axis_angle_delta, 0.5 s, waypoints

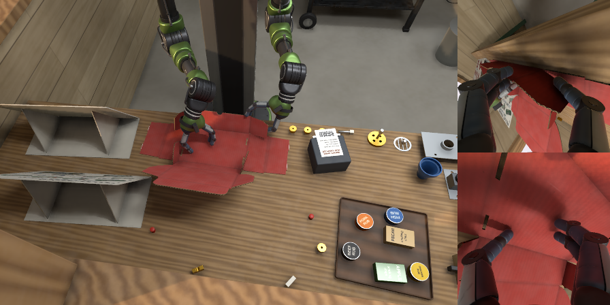R 514 -65 22, 22 18 -96, -53 85 4, 66, tips 0 -43 146, 12 41 147, -12 40 146. L 417 142 47, 20 -73 -66, 58 63 -52, 68, tips 0 41 146, 12 -41 146, -12 -46 146. Base. Camera 1144 140 1057, -50 -8 -86, -8 100 -4

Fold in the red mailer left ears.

right position: -0.1 0.0 -1.3; rotation: -0.34 0.93 0.16 0.4; gripper: 6.3; thumb: 0.0 0.2 0.0; index: 0.0 -0.3 0.1; middle: 0.0 0.0 0.0
left position: 2.2 -1.0 -0.2; rotation: 0.44 -0.51 -0.74 18.8; gripper: 5.4; thumb: 0.0 -0.6 -0.1; index: 0.0 0.5 0.0; middle: 0.0 0.5 0.0
base: 0.0 0.0 0.0
